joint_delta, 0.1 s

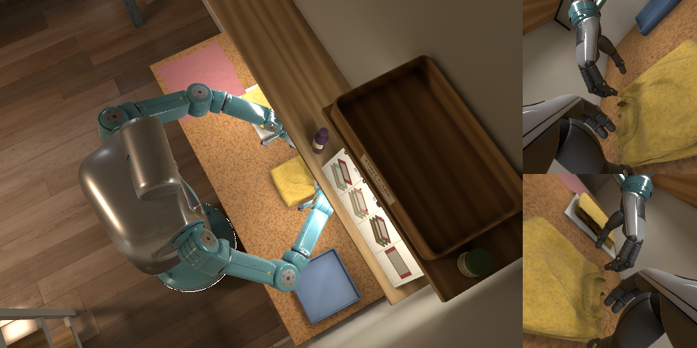R joints 45 44 -44 86 71 -48 -38, 573 -240 68, 24 -1 -97, 56 82 13, 51, tips 15 14 124, 21 80 126, 4 80 126. L joints 76 0 -89 50 83 -32 -29, 596 -96 69, 23 -6 -97, -32 94 -13, 51, tips 15 -14 124, 22 -80 125, 4 -80 125. Torso joints 324. Base. Camera 108 -497 1698, 17 25 -95, 81 -59 -1

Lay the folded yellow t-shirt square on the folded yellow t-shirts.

R498492494482510501469501t500500500i500500500m500500500 L485490507478514501455501t500500500i500501500m500500500
